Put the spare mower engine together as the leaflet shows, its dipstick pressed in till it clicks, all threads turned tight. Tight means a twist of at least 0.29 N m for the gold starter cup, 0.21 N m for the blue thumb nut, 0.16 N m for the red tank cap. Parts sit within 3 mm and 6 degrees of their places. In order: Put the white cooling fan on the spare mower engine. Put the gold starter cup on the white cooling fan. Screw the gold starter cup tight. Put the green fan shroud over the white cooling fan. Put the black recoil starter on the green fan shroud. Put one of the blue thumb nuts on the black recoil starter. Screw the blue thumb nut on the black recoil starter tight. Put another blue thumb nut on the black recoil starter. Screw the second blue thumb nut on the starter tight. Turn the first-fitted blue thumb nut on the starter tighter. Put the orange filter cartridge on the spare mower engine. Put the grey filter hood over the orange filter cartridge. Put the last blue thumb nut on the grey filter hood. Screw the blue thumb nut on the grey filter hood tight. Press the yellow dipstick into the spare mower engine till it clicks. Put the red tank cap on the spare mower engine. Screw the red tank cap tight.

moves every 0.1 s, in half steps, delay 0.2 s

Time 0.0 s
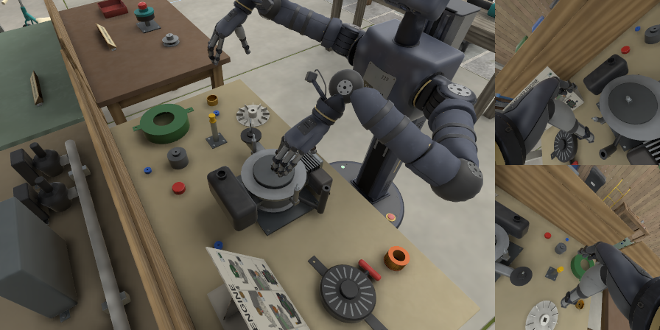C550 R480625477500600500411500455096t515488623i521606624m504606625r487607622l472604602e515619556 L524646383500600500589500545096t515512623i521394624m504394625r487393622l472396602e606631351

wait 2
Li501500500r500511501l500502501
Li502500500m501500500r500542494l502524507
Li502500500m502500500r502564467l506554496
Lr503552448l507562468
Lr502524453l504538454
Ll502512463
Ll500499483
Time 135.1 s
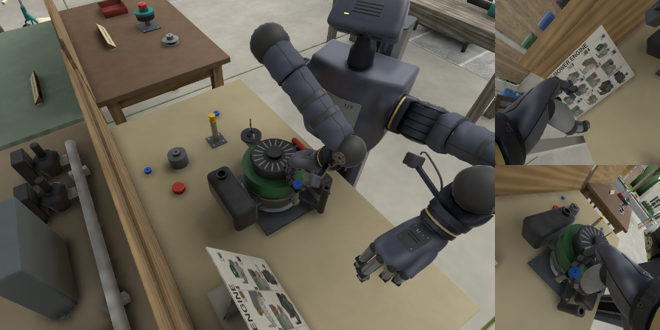C550 R528670380499600500427500568021t515529624i523565625m506564624r490543556l478542551e508587421 L556641310500600500591500542058t515490625i524417626m506417625r490460566l478461560e650622336

Rt500497500i500504500m500504500
Rm500503500r500499501l500500501
Ri500502500m500502500r500498503l500499504
R500498500500494500500t501499500m500502501r500497505l500499503
R500496500500478500500i500501500r500498506l501498505e482510499
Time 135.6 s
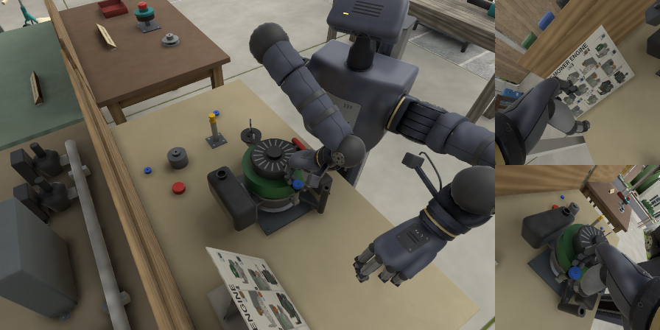C550 R527670380500600500427500568030t514524624i524569625m507568624r490543556l478542551e508587422 L556641310500600500591500542058t515490625i524417626m506417625r490460566l478461560e650622336

R502496502502454498500l500500503e452526497
R500498502502424498500l500500503e426548494
R498500500500406500500r500500502l500500502e415558499
R498498500498400500500r500500502
R500498500498398500500r500500502e452494537
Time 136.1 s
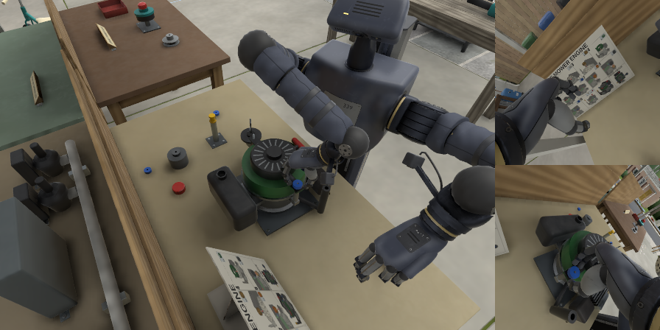C550 R528669380500600501408500538032t515523624i524570625m507570625r490540563l478540557e498593421 L556641310500600500591500542058t515490625i524417626m506417625r490460566l478461560e650622336

R502498502498398500500r500500502l501500501
R502498502500400500500
R498498502500400500500e421530552
R498498500500398500500l500499501
R498500502500398500500
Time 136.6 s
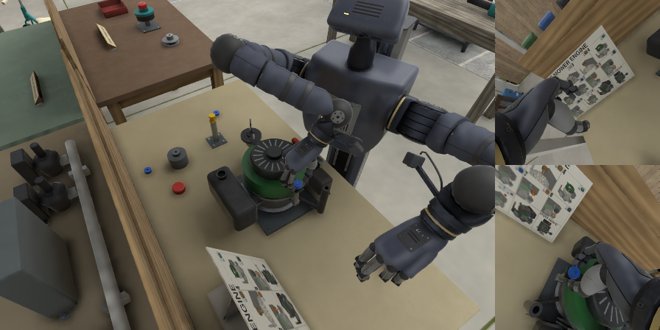C550 R528669380500600501416500445032t515523624i524570625m507570625r490540566l479540559e481597430 L556641310500600500591500542058t515490625i524417626m506417625r490460566l478461560e650622336

R500500502500400500500e426550571
R500500502500402500500
R498500500500406498500
R498500498500412498500e461548544
R498500498500416498500
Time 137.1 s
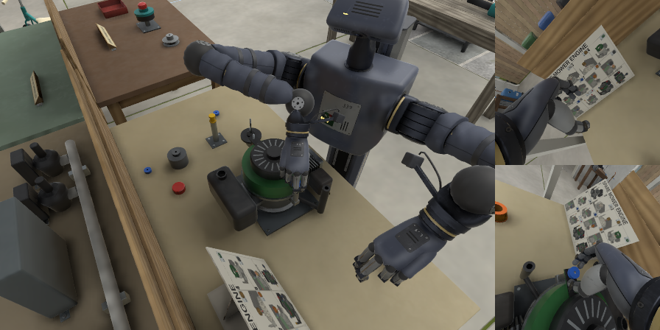C550 R528668381499600500498500400032t515523624i524570625m507570625r490540566l478539560e459610447 L556641310500600500591500542058t515490625i524417626m506417625r490460566l478461560e650622336

R498500498500418498500
R498500498500418498500e484588483
R500500500500416500500e496602461
R498504500500408500500
R500502498500400500500
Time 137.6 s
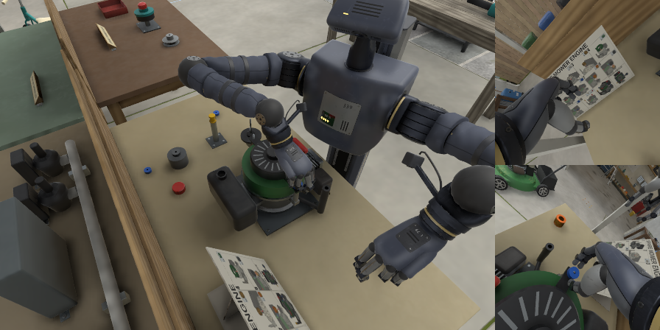C550 R527668380500600500571500430032t515523624i524570625m507570625r490540566l478539560e452627451 L556641310500600500591500542058t515490625i524417626m506417625r490460566l478461560e650622336

R502500498500396500500
R502502500498396500500e544518424 Le502500500
R500502500498398500500e548494427 Le502500500
R500502500500398502500e556480426
R500502498500398502500e559452434
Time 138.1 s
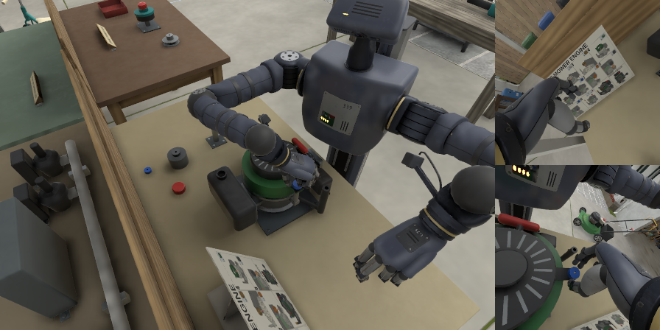C550 R527669380501600500599499516032t515523624i524570625m507570625r490540566l478539560e460641434 L556641310500600500591500542058t515490625i524417626m506417625r490460566l478461560e650622336

R502502498500408502500t500504500i500495500m500495500e552442451
R500502500500434502500e539448470
R500502500500460502500t500504500i500495500m500495500
R498502502t500504500i500495500m500496500
Ri500501500
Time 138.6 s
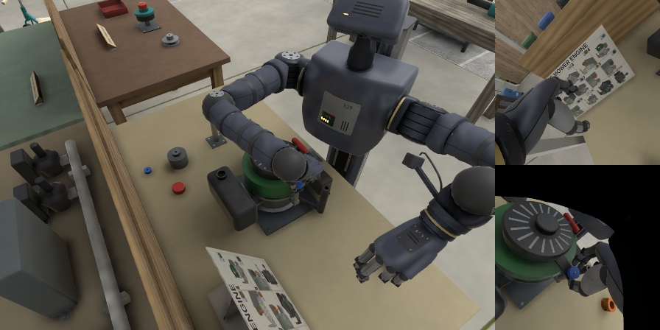C550 R528669380500600500552500585026t515526624i524567625m507567626r490540566l478539560e473630420 L556641309500600500591500542058t515490625i524417626m506417625r490460566l478461560e650622336

Rt500504499i500498499m500497499
R500500500500510500500t501510497i499495498m500494497r500500497l501501498
R498500500500530500500t501513496i499492498m499493497
R498500500498554500500t501510498i499494499m499494498r500500497l501501497e466496533
R498500502498578500500t502511497i499493498m500493497r500500497
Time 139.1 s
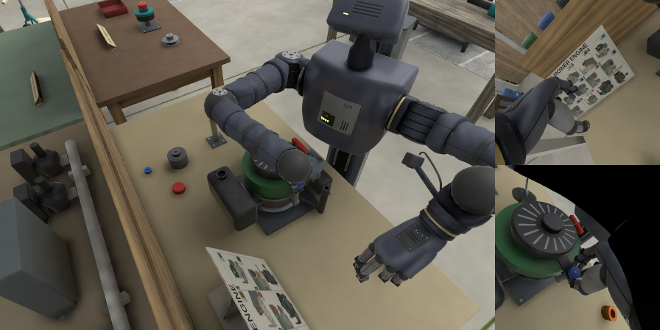C550 R527669380500600500548500588021t515528624i524565625m507565625r490540566l478539559e474630419 L556641310500600500591500542058t515490625i524417626m506417625r490460566l478461560e650622336

R498500502500594500500t502512497i499492498m500493497r500500497l500500498
R500500500500598498500t503514496i499491498m500492497r500500497l500500498
R498500500498600500500t503515496r500500497l500500498
R498500502498600500500l500501498e457472582
R500500502500600500500i498491497m500492497r500501497l500501498
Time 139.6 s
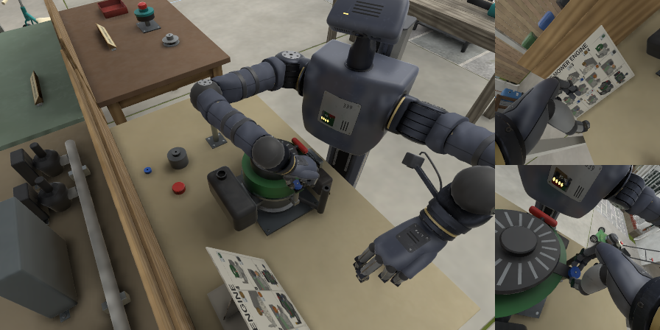C550 R527670380500600500595500532019t514529624i524564625m506564625r490540561l479540555e462629433 L556641310500600500591500542058t515490625i524417626m506417625r490460566l478461560e650622336

R500500502500598500500
R500500502498592498500l500501498e494432562
R500500502498584500500
R500500502500578500500r500501499l500501498
R500500502500574500500
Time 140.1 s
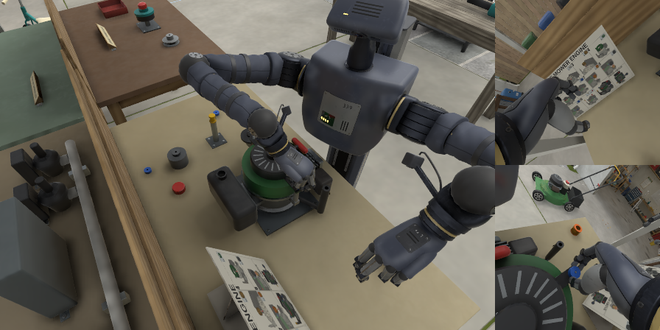C550 R527669380500600500582500443019t515530624i524564625m506564625r490541557l478541552e455617452 L556641310500600500591500542058t515490625i524417626m506417625r490460566l478461560e650622336

R500500502500572500500
R502500502500570502500t503515495r500502499
R502502502500578502500e533468471
R500502500500588502500
R500500500500596500500
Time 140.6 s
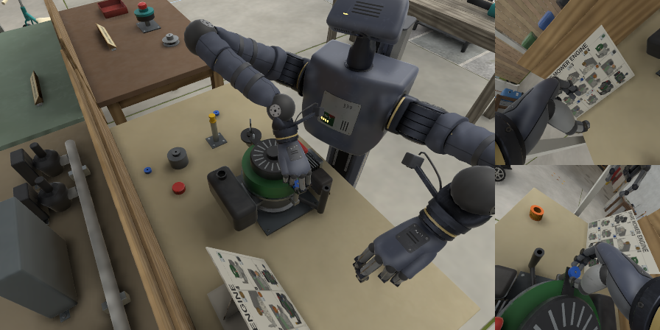C550 R527670380500600500526500403019t515530624i524564625m506564625r490542556l478542551e463597455 L556641310500600500591500542058t515490625i524417626m506417625r490460566l478461560e650622336

R502500500500600502500
R502500500500600502500
R502500500500600500500e587468437
R500500500500600500500
R500500498502600500500e566504440
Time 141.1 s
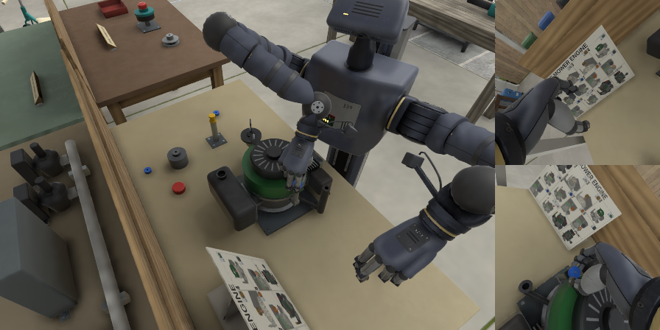C550 R527670380500600500440500420019t515530624i524564625m506563625r490543556l478542550e480588440 L556641310500600500591500542058t515490625i524417626m506417625r490460566l478461560e650622336

R502500498502600500500e527546431
R500500498500598500500e491586426
R500502498500594500500e491578440
R500502500500590500500e513536466
R502502500502582500500t504515496e553466496
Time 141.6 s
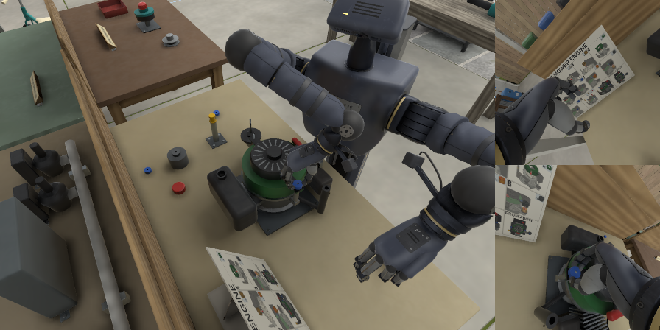C550 R528670380500600500400500503019t515530624i524564625m506563625r490543556l478542550e492595423 L556641310500600500591500542058t515490625i524417626m506417625r490460566l478461560e650622336

R500500500502568500500e587424516
R500500500498548500500t502509498i499495499m500496499e578436518
R500500500498524498500t500502500i500499500m500499500e541470510
R498500498500508498500t499499500i500501500m500501500
Rt499497500i500502500m500502500
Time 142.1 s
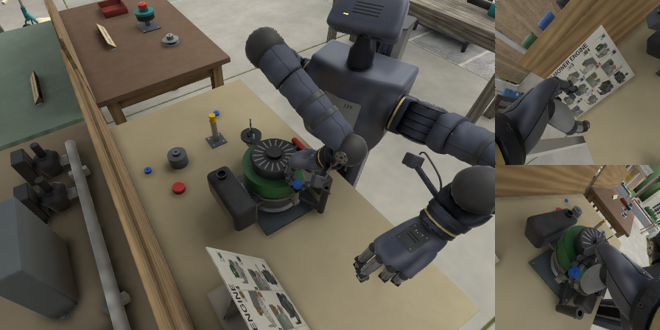C550 R528670380499600500425499566019t516529624i524564625m506563625r490543556l478542550e507588421 L556641310500600500591500542058t515490625i524417626m506417625r490460566l478461560e650622336

Rt500497500i500503500m500504500
R500500500t500496500i500504500m500504500
Rt500498500
Rt500498500m500503500r500499502l500499501
R500498502500490500500i499501500r500498504l500499503e490504502
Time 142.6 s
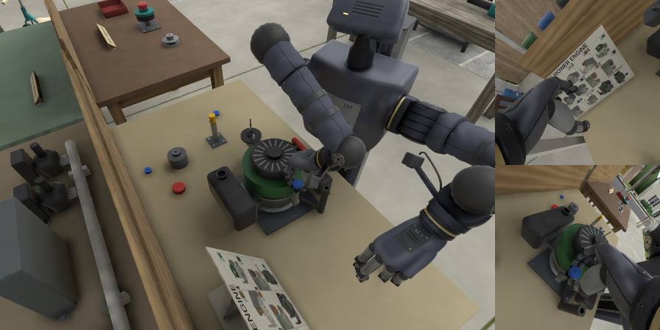C550 R528670380500600501427500569027t515525624i525568625m506567625r490543556l478542550e509587421 L556641310500600500591500542058t515490625i524417626m506417625r490460566l478461560e650622336

R500498502498474500500i499501500r500497505l501498506e471512502
R500498502500448500500m500501500r500498506l501499504e446528498
R500498502500418500500t500499500r500500504e420550494
R500498500500402500500r500500504l501498503e417556499
R498498500498400500500e440520521
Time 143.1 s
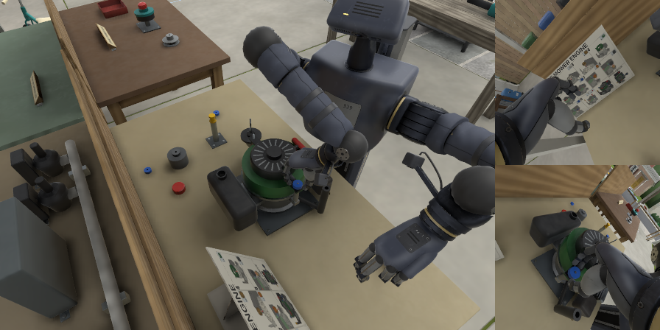C550 R528669380500600500414500551032t515524624i524570625m506570625r490540561l478540555e502590421 L556641310500600500591500542058t515490625i524417626m506417625r490460566l478461560e650622336

R500498500498400500500
R502496502500398500500r500500501l500500501e446492548
R500498502500398500500e431514552
R498498500500400500500l500501501
R498500500500400500500
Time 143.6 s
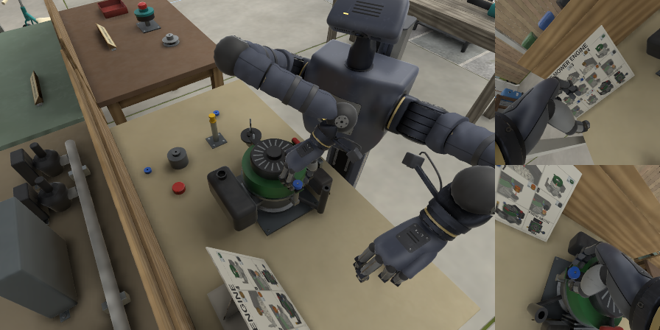C550 R528669380500600500409500459033t515523624i524570625m506571625r490540565l479538558e484596428 L556641310500600500591500542058t515490625i524417626m506417625r490460566l478461560e650622336

R498500502500398500500
R500502502500400500500
R498500502500402500500e439554567
R498500500500406498500
R498500498500414498500
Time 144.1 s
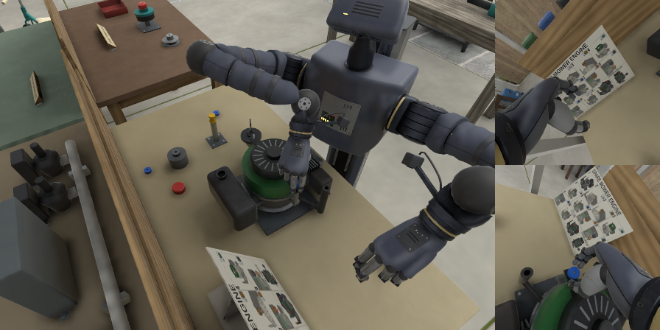C550 R528669380500600500483500401033t515523624i524570625m506571625r490540566l479539559e462608444 L556641310500600500591500542058t515490625i524417626m506417625r490460566l478461560e650622336

R498500498500418498500
R500500498500418500500
R500500498500418500500e490584476
R498502500500414500500e498598459
R496504499500404500500
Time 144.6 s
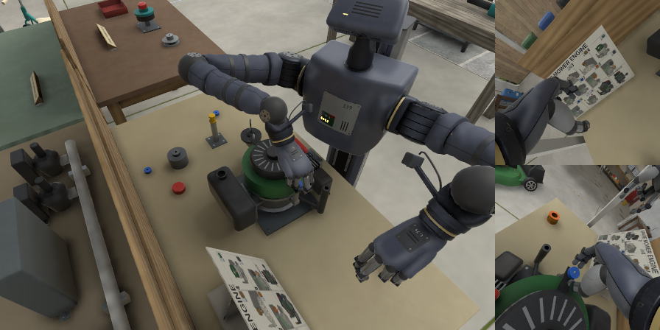C550 R527669380499600500562501421033t515523624i524570625m506571625r490540566l479539559e453622452 L556641310500600500591500542058t515490625i524417626m506417625r490460566l478461560e650622336

R500502500500398500500
R502500498500398500500
R502500498500398500500e544512424 Le500502500
R500502500500398500500e550492427 Le500502500
R500502500500398502500e556478430
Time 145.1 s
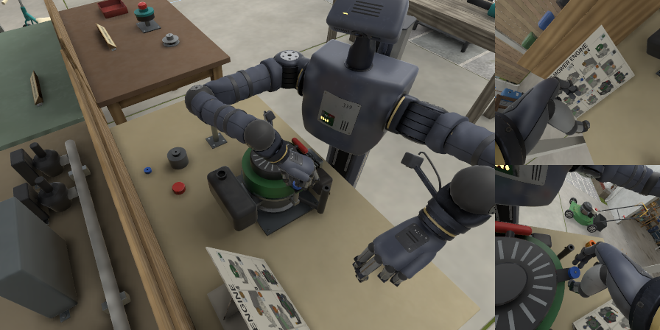C550 R527669380500600500600500500033t515523624i524570625m506571625r490540566l479539559e458640437 L556641310500600500591500542058t515490625i524417626m506417625r490460566l478461560e650622336

R502502500498396502500e559448436
R502502498500412502500t500504500i500495500m500495500e550442455
R500502498500440502500e537454471
R498504500500466500500i500495500m500495500
Rt500503500i500495500m500495500
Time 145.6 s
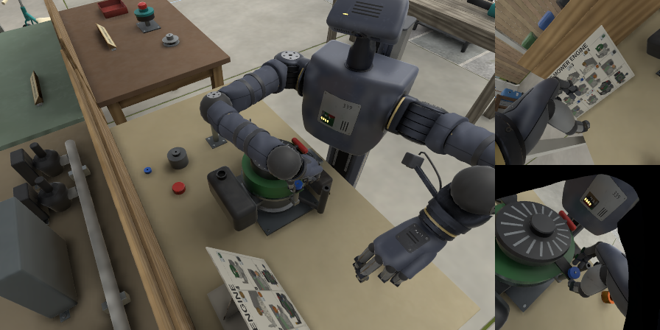C550 R527669380500600500559500581031t515523624i524570625m506570625r490540566l479539559e472632420 L556641310500600500591500542058t515490625i524417626m506417625r490460566l478461560e650622336

Rt500503500
Ri500499500m500499500
R500500500500514502500i500497499m500498499
R500500500500534502500t501508498i499494498m500495498r500500499l500500499e481494519
R498500500498558500500t502515496i499491498m500491497r500500497l500500497
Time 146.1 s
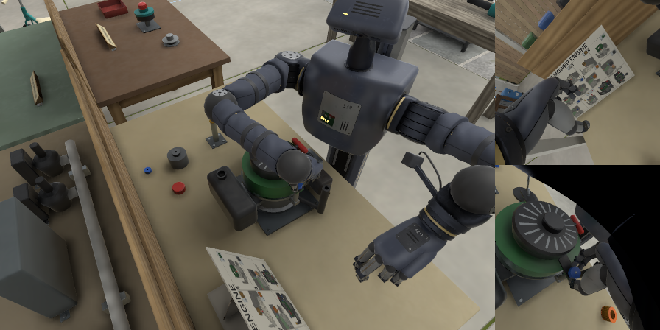C550 R527670380500600500546500589022t515527624i524564626m506565626r490540566l479539559e475630419 L556641310500600500591500542058t515490625i524417626m506417625r490460566l478461560e650622336

R498500500498582500500t502516495i498491497m500490496l501500497
R498500500500596500500t502516495i498490497m499490496r500500497
R498500500500600498500m499490496r500500497l501501498
R498500500498600500500l500500498e449480583
R498500502498600500500r500500497l500500498
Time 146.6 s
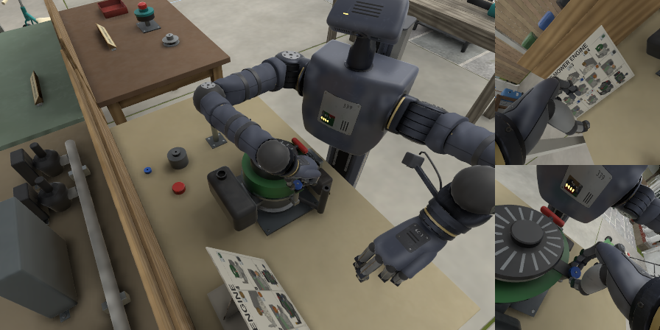C550 R527670380499600500589501546019t515529624i524563625m507564625r491540563l479539556e464630429 L556641310500600500591500542058t515490625i524417626m506417625r490460566l478461560e650622336

R498500500500600500500r499500497l500500498
R498500500500598500500e483444568
R498500502498592500500r500501498l500501498
R500500502498582500500e513418545
R500500500498576500500
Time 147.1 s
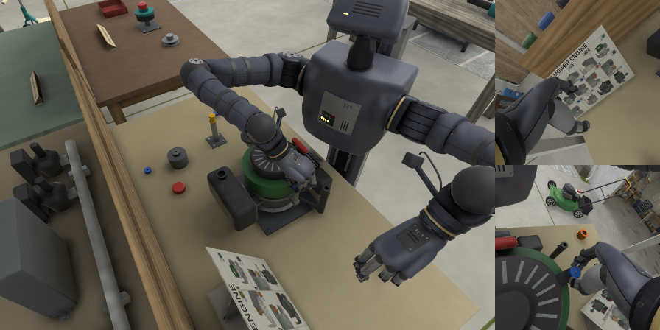C550 R527670380499600501589501455019t515529624i524563625m506564625r490540559l479540553e455620449 L556641310500600500591500542058t515490625i524417626m506417625r490460566l478461560e650622336

R498500502500574500500r499501499l500501499
R500500502500572500500
R500500502500572500500e538446488
R500500502500580500500r500501499e527476468
R500500502500590500500
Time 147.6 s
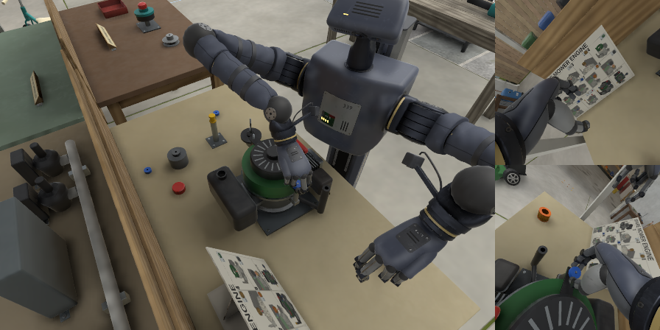C550 R527670380500600500536500407019t515529624i524563625m506564625r490541557l478541552e462599456 L556641310500600500591500542058t515490625i524417626m506417625r490460566l478461560e650622336

R500500502500596500500
R502500500502600502500
R500500500502600502500e589458433
R500500500500600500500
R500500502500600500500
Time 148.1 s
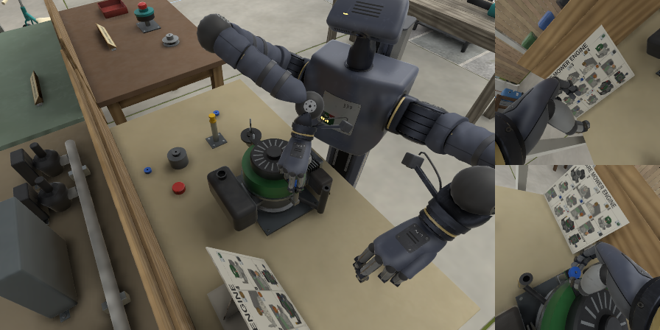C550 R527670380500600500453500412019t515529624i524563625m506564625r490542556l478541551e476589443 L556641310500600500591500542058t515490625i524417626m506417625r490460566l478461560e650622336

R500500500500600500500
R500500500500600500500e530540438
R502500500500598500500e491584430
R500500500500590498500e485582441
R500500500500582498500
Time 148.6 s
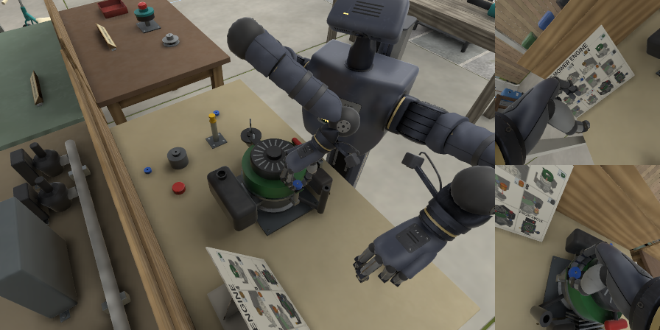C550 R527670380500600500401500488019t515529624i524563625m506564625r490542556l478541551e494589427 L556641310500600500591500542058t515490625i524417626m506417625r490460566l478461560e650622336

R502502502502576500500e553464496
R502500502502564500500e592418519
R502500500498548500500t501510498i499495499m500495499e582436519
R502500500498524500500t500502500i500499500m500499500
R500500500t500499500i500501500m500501500e512492502
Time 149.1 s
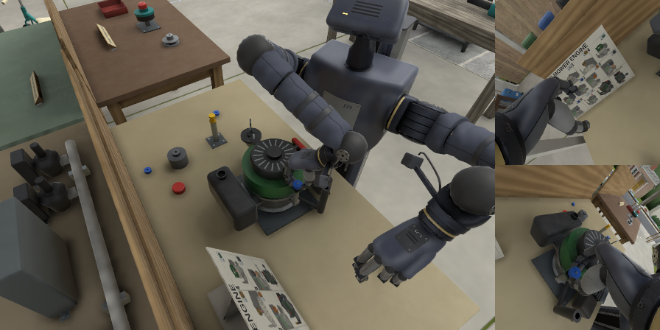C550 R527670380500600501420499560019t515529624i524562625m506563625r490542556l478541551e503591420 L556641310500600500591500542058t515490625i524417626m506417625r490460566l478461560e650622336

R500500500500500498500t500497500i500502500m500502500e504496501
Rt500497500i500503500m500503500
Rt500495500i500507500m500506500r500499501l500499501
Rt500497500i499507499m500505499r500497503l500499504
Ri500504499r500499506l500499503
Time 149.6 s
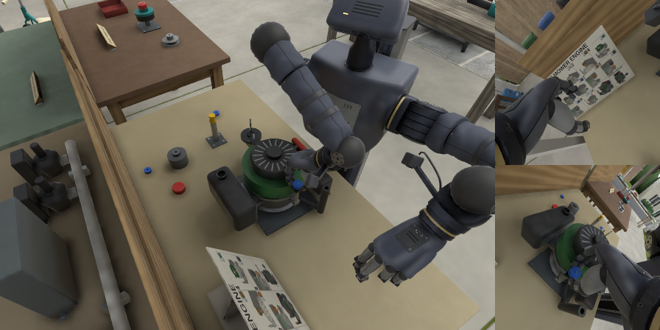C550 R528670380500600500427500569025t515526624i524565626m506566626r490542556l478541551e509587422 L556641310500600500591500542058t515490625i524417626m506417625r490460566l478461560e650622336

Ri500501500m500501500r500499505l501499506
R500500500500492500500l501499504e492504501
R500498502500476500500r500500502l501499504e474512498
R500496502500450500500r500500502e448528498
R498498502500422500500r500500502e424548496
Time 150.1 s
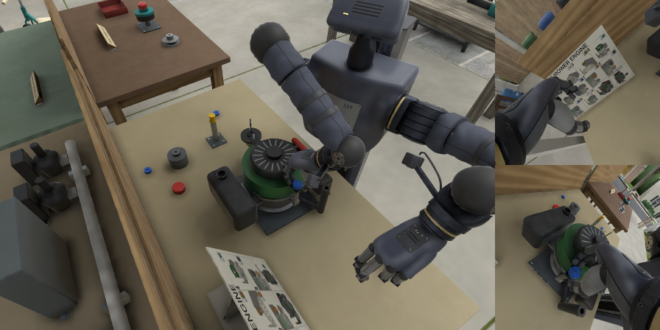C550 R528670380500600500426500567033t514523624i524571625m506571625r490540562l479540557e508587422 L556641310500600500591500542058t515490625i524417626m506417625r490460566l478461560e650622336

R498498502500404500500r500500502e415556499
R500498500500400500500r500500502
R500498500498400500500e454494537
R502498502498398500500
R500498502500398500500e429516550
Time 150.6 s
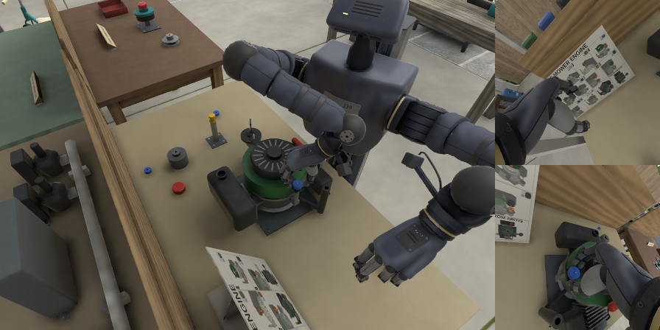C550 R527669380501600501400501499033t514523624i524571625m506571626r490540565l479539559e490597422 L555641310500600500591500542058t515490625i524417626m506417625r490460566l478461560e650622336

R498500502500400500500
R498500500500400500500
R498498500500398500500
R500498502500398500500e426550573
R498500502500402500500
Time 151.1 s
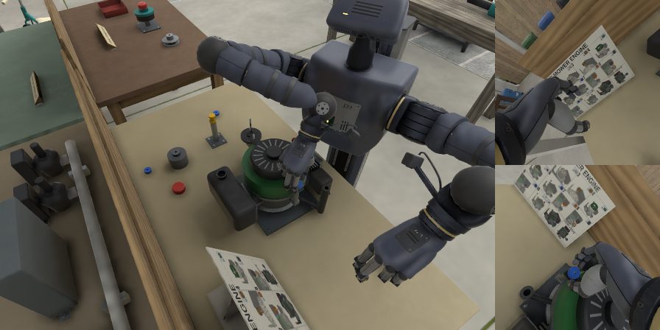C550 R527669380500600501445501416033t514523624i524571625m506571626r490540566l479539559e471601437 L556641310500600500591500542058t515490625i524417626m506417625r490460566l478461560e650622336

R498502500500406498500
R498502498500412498500
R498500498500418498500
R500498498500420498500
R500500498498418500500e486582484
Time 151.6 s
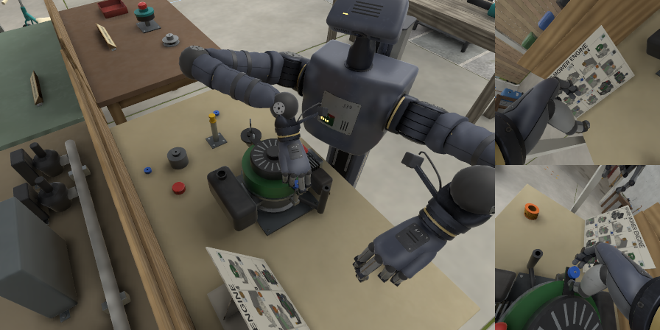C550 R527669381499600501534501406033t514523624i524571625m506571626r490540566l479539559e455616452 L556641310500600500591500542058t515490625i524417626m506417625r490460566l478461560e650622336

R498502500500414500500e496600463
R496502499502406500500
R500502498500400500500
R502502498498398500500
R502502500498396500500e544514426 Le498500500
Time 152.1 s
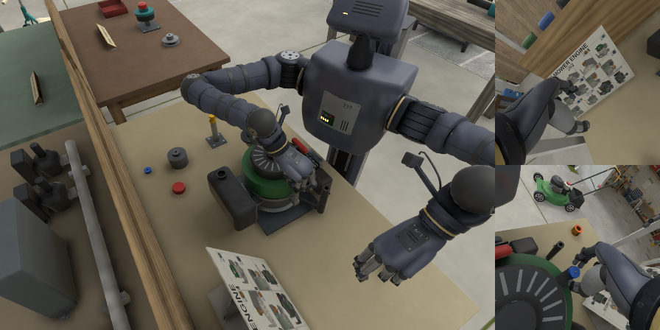C550 R527669380500600501592501460033t514523624i524571625m506571626r490540566l479539559e453636446 L556641310500600500591500542058t515490625i524417626m506417625r490460566l478461560e650622336

R500502500500396500500e550490427
R500500498500398502500
R502500498500398502500e559464434
R502502500500410502500t501504500i500495500m500495500e552434451
R500502500500436502500e537440473
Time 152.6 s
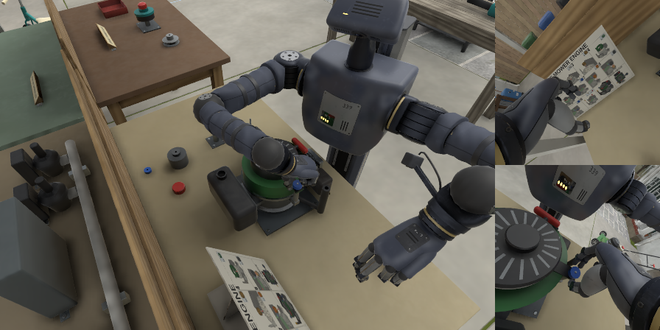C550 R527669380501600500584500554033t514523624i524571625m506571626r490540566l479539559e466640426 L556641310500600500591500542058t515490625i524417626m506417625r490460566l478461560e650622336

R498504502500464500500i500494500m500494500
R498502502500486500500t500503501i500495500m500495500
Rt500501500i500499500m500499500
R500500500t500506499i499498499m500498499r500501499l500500499
R500500500500512502500t501512496i499495498m500495497r500500497l500500497
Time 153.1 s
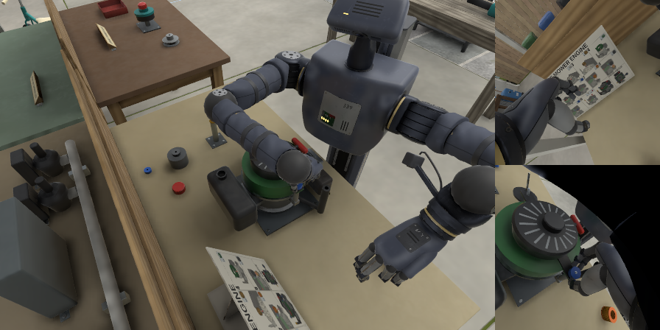C550 R527670380501600500546499589024t515526624i524565626m506565626r490540566l479539559e475630419 L556641310500600500591500542058t515490625i524417626m506417625r490460566l478461560e650622336

R500500500500532500500t501515495i499492497m500493496l501500497e481494519
R500500500498556500500m500493497r500500497
R500500502498580500500t502515496i499491498m500491497r500500497l501501498
R500498502500594500500l500500498
R500498500500598500500r500500497l500500498
